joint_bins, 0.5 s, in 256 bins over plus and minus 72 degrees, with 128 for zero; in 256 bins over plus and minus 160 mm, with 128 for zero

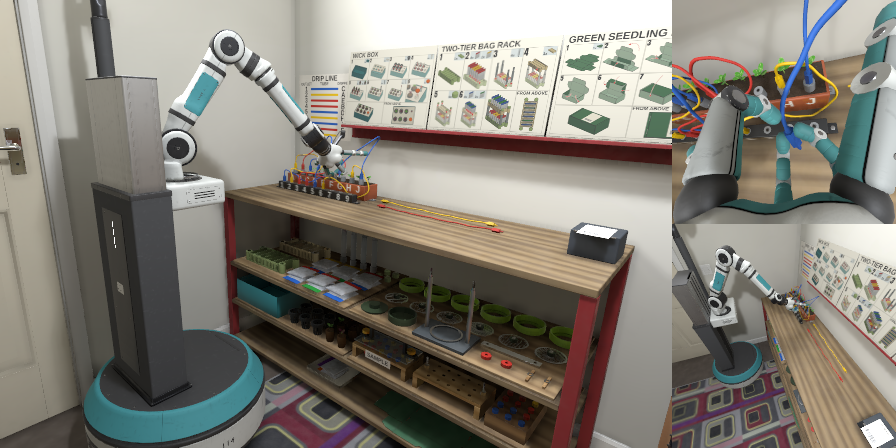R joints 23 23 116 110 29 31, 702 -138 922, 82 14 -56, -47 -38 -80, 22, tips 0 -18 132, 113 -36 129, 12 15 133, -12 15 133, -113 -37 129. Torso joints 563. Base. Camera -622 -1312 1173, 71 65 -27, 68 -74 2

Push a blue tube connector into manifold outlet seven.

113 145 130 190 150 89 11 128 128 129 128 128 128 127 129 127 129 128 127 128 128 128 128 128 128 128
